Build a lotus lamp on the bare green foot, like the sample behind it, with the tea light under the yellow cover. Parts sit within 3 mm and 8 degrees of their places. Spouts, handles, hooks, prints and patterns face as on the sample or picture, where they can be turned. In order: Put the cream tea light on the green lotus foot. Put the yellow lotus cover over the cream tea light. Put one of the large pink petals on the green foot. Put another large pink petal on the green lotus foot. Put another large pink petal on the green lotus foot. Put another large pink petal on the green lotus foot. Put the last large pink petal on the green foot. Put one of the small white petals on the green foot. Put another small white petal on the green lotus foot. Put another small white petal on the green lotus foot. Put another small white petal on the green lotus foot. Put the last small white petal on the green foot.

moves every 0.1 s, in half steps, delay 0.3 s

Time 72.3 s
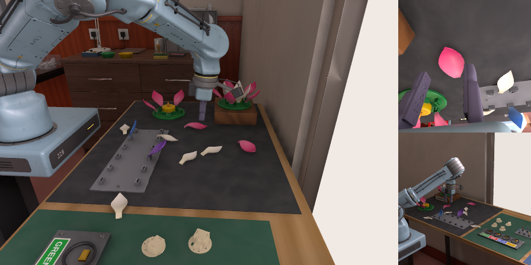C526 R503575418492600501492500400044e451492367

R497504499
R491512501
R487524501500502500500
R482534502
R485536502500502500500
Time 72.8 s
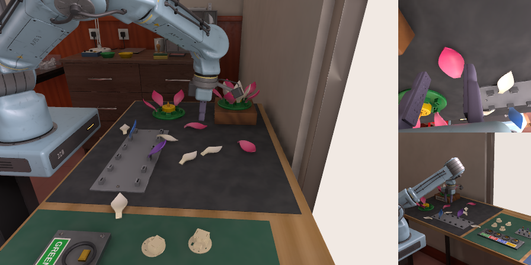C526 R503575418492600501492500400044e452492367

R493526500
R500516500
hold
hold
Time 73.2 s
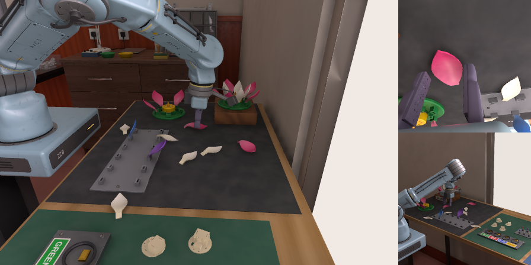C526 R499582418492600501491500400044e452495366

R500498500500500500476
hold
R500500500
hold
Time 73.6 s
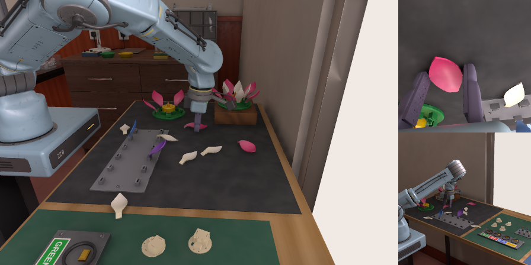C526 R499584418492600501491500400044e453496366

hold
hold
hold
hold
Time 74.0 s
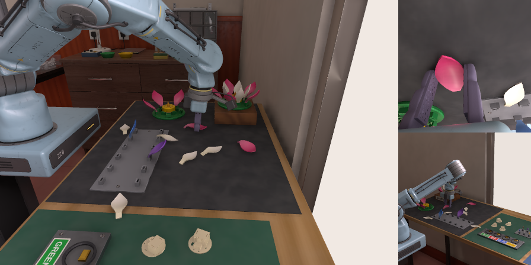C526 R499583418492600501491500400032e453496366

R500492500
R499480503499500498500
R496466512498500489490e487476501
R492460521497502480500
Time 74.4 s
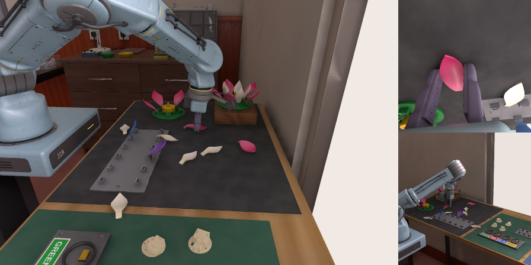C526 R499583418492600501491500400028e453496366

R492460529495502473500
R489464535494502468500
R488472538495502465500
R487480536494502464500
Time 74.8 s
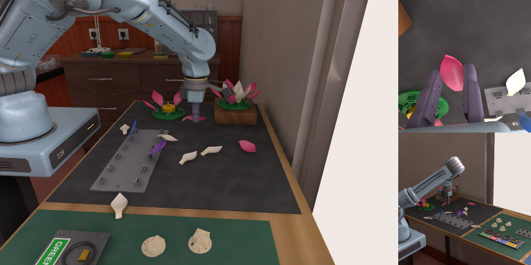C526 R498575422505600498490499401027e449488367

R488486538494502464500e491466534
R487492539494502464500
R487496536495502465500
R487496536495502465500
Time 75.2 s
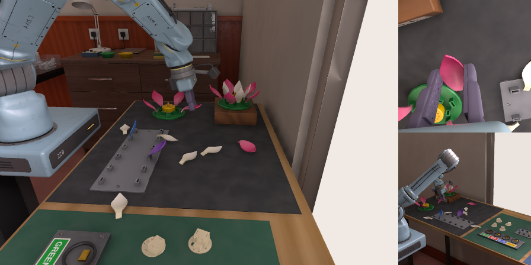C526 R496571429527596494488498401027e446480372

R487496536494504464500
R488494538495504465500
R490494532495502470500e518500552
R491496527496502474500
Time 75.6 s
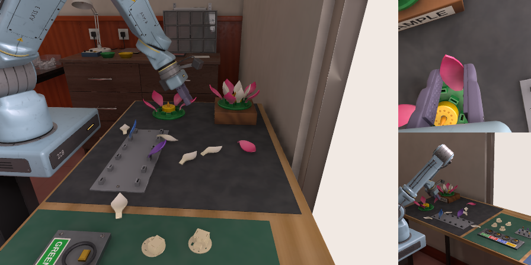C526 R493569437551585490486497401027e446475381

R493498519497502480500
R496498512498500489500
R498500504500500496500
hold
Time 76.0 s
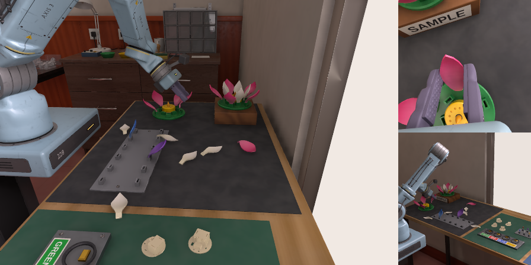C526 R491569444568573487483497401027e449474393

R500500500
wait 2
R503506501498502501500
R506512501497502502500
R503516501497502502500
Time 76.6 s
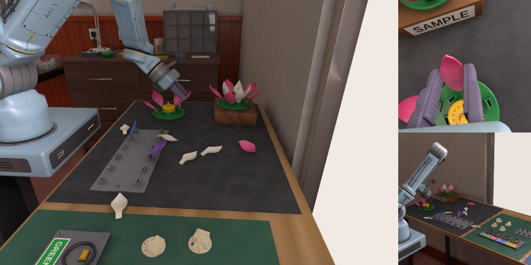C526 R490568445570570486483497401027e450474396

R500516500
R500514500
R500512500
R498512501
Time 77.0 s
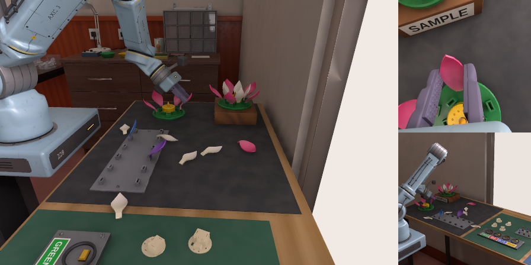C526 R491571445569570484482495402027e452475398

R498514501
R496514500
R496514500
R496512500
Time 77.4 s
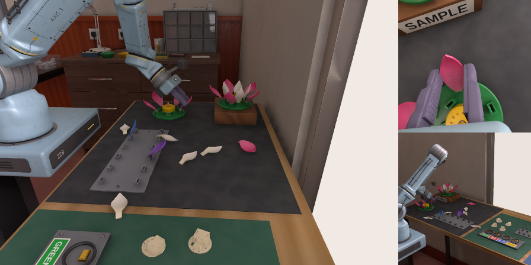C526 R491573445569570484482496402027e454477399

hold
hold
R493506500
R493504500498498504510
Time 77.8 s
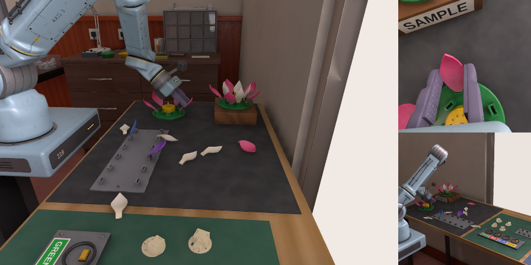C526 R491574445570570484481496402027e455478399

R493502497498498504503
R497500495498498504510
R499496494e498500489
R497496492500500500510
R499500494
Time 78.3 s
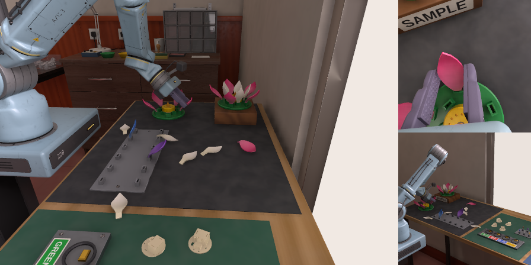C526 R490574445569570484482496402032e454478399

hold
hold
hold
R496490500
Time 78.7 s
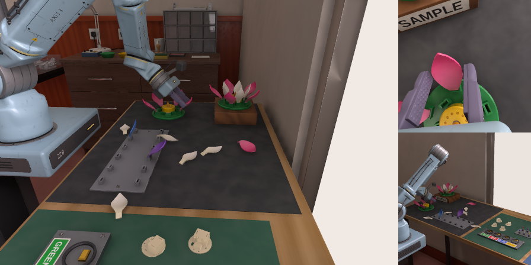C526 R490574444569570484482495402041e454477397

R493474500
R493452497501502502500
R497440492500504504500
R514452470503514512500e458468463
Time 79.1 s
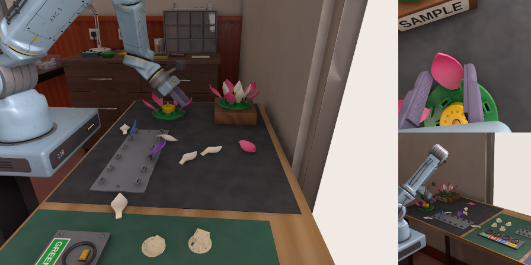C526 R489572444569571484482495402041e453477397

R533474447505524520500e473492446
R543492433509528525500
R541498437509528525503
R541502437510528524500
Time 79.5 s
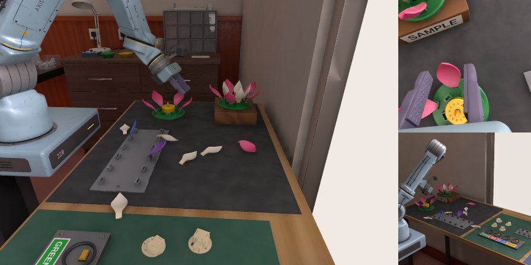C526 R491562439563575480475495403041e445468393

R541504437512528523500
R541504437514528522500e507530454
R540504440515528521500
R541508441515528521500
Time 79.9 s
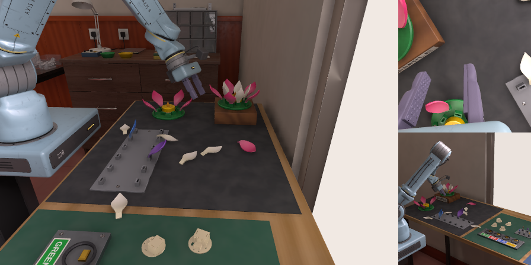C526 R500562425543587475456496410044e442470383

R541510441517528520500
R541514441519528519500
R541514441518528517500e517548466
R542520443519528516500
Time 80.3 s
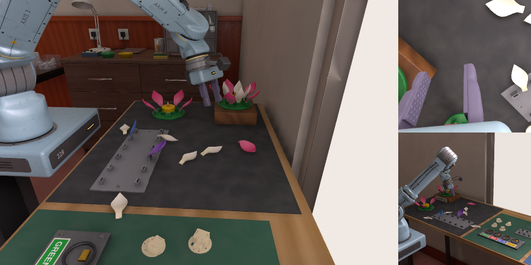C526 R509563412523595478439497421044e444477374

R541522444520528513500
R539524445520528513500
R539526450519526512500
R536528456518522510500
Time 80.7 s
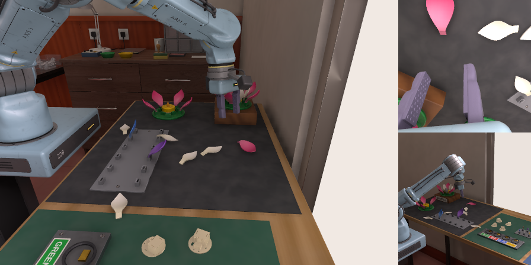C526 R518567399507599489424499436044e448487366

R530528460516520507500
R522522470510516505500
R514514482507510503500
R507506493
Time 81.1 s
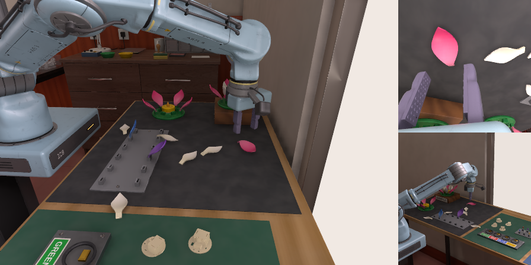C526 R526572389498600503413500451044e452498363

hold
hold
hold
R499508506500498500500
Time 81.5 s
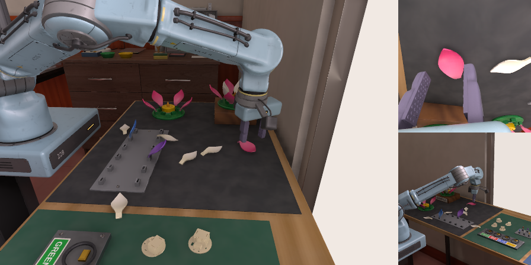C526 R528575385496600508410500456044e454504361

R496516512e501512494
R493530516500496500500
R493538516500496500500
R496534509
R498522504
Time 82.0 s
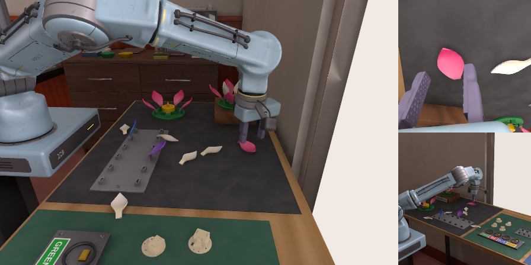C526 R528577387496600508411500455044e454505361

R500510500
R500504500
hold
R500500500500500500476
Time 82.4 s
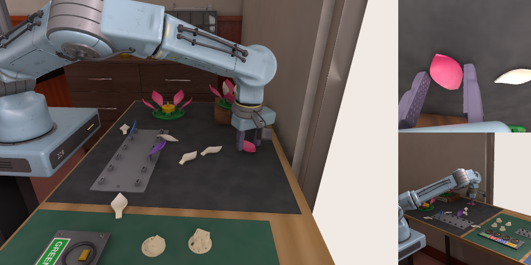C526 R527583389496600508411500454044e455508360

hold
hold
hold
hold
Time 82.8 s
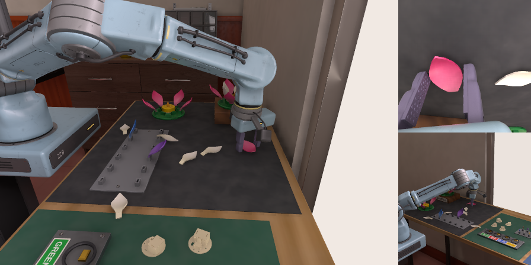C526 R527584389496600508411500454040e455509360

hold
hold
hold
R498490501
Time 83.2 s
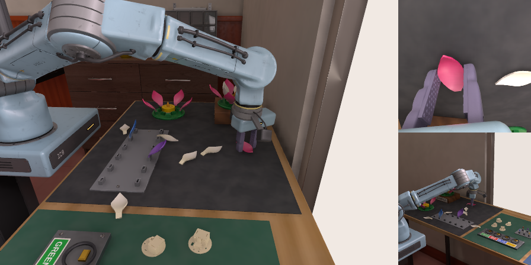C526 R527584389496600508411500454029e455508360

R493476504497500499500
R478462518491504496490
R462454533483508492500
R445450548477510489500e470422516
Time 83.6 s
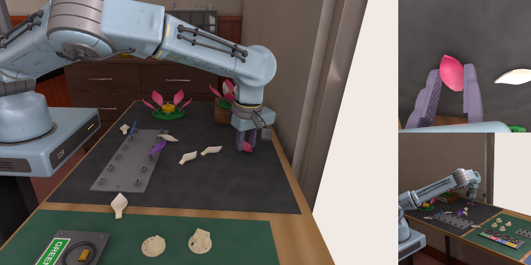C526 R527582389496600507411500454028e455508361

R435452554471510487500e470416531
R427460561468512490500e477416550
R422468565465514489500e483422564
R422480565465514489500
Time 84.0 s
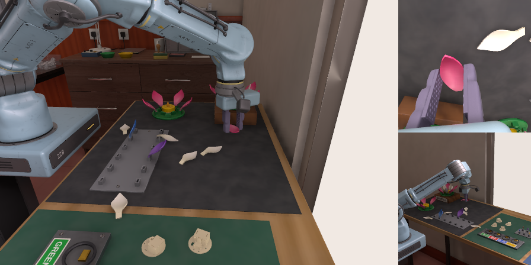C526 R518573397503600494409500459027e450495363

R424488564466514491500
R429496560467514492500
R433500556470512493500e513478581
R437502553471512492500e517488577
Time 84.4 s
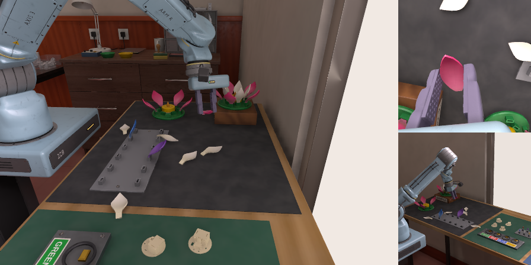C526 R501567411509594468405499468027e446478375

R442504548472510494500e518496574
R449506543476510496500
R453506541479510497500
R455504537480508498500
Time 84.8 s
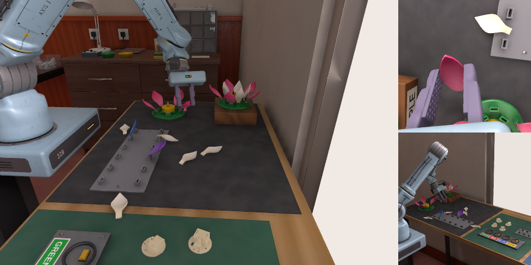C526 R487566423511584447403499477027e449472393

R460506534480506498500
R469506526485506498500
R478504518490504499500
R487502510
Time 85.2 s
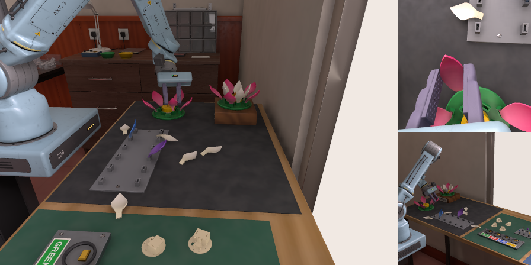C526 R477568431509574433401498484027e452473408

hold
hold
hold
R500504500501504502500
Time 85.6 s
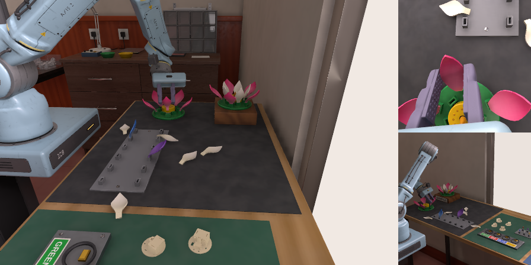C526 R473568435508570429401498486027e453474416

R501510502
R501516502501504502500
R500516500
R500514500e512516497
R500512500
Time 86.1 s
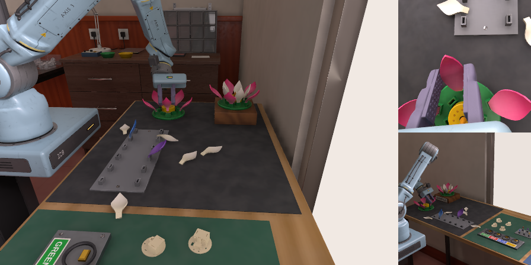C526 R473570435506570429401497488027e455476416

R500512500
R499516503
R499518506
R499516506
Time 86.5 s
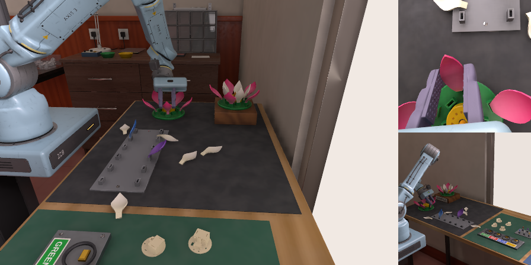C526 R473572435506570429401497489027e457478416

R499510503
hold
hold
R499504503
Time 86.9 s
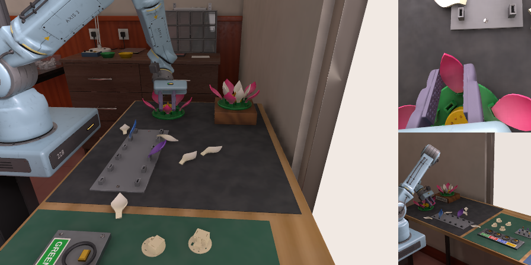C526 R473574435505570429401497490027e458480416

R499502503502498503510
R498500504502498503503
R494498501501498502509
R493498500
R492498498500500500508
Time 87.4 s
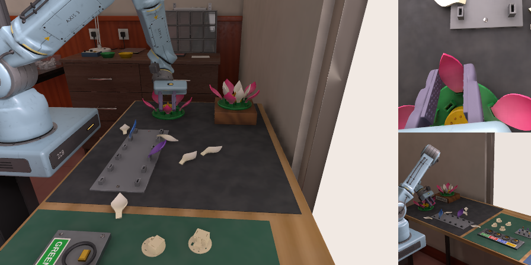C526 R473575435505570429401497489030e458480417

hold
hold
hold
R500500500
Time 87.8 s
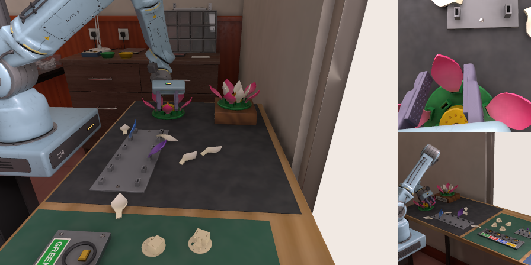C526 R471574435505570429401496489042e457479416

R500494500e502494499
R500482500e502482499
R500468500e502468499
R500456500e499458498
R500446500e494450499
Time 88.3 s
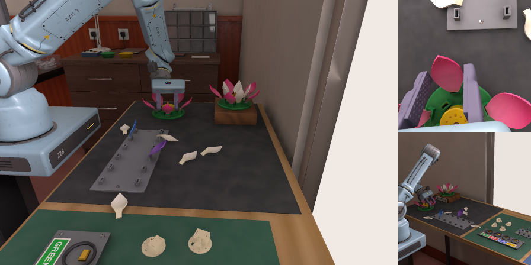C526 R471573435505570429401496489042e457479416

R500448500e494450499
R498456501e498456501
R500462500e501460502
R500460500e501460502
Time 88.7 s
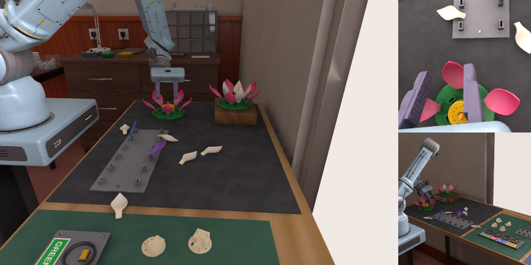C526 R471563435505570429401496489042e457470416

R500458500e500458500
R500458500e500460500
R500458500e500458500
R500460500e501460502
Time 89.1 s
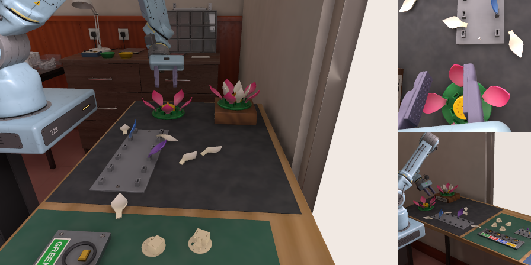C526 R471554435505570429401496489042e456460416

R500460500e501460502
R500462500e503462501
R500470500e507468500
R500482500e507480500
